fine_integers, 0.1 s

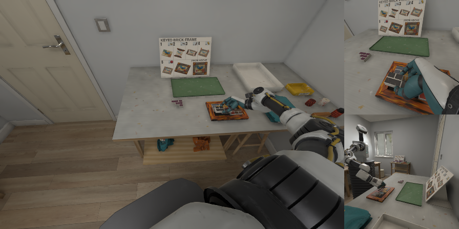R 403 -595 60, 27 59 -77, 91 -42 0, 20, tips 16 22 124, 15 71 125, 6 45 63, -10 43 55, -22 42 50. Base. Camera 70 -44 663, 56 -31 -77, -48 -88 1
40340,-59546,6014,-22298,-14240,-8096,2037,1581,2219,12435,1533,7054,12520,648,4458,6266,-993,4278,5546,-2195,4198,5040,0,0,0

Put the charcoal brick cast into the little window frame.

39978,-59559,5204,-22260,-14176,-8059,491,1795,4307,11926,1823,5047,11936,648,4460,6258,-1010,4259,5562,-2141,4156,5077,-1,0,-2
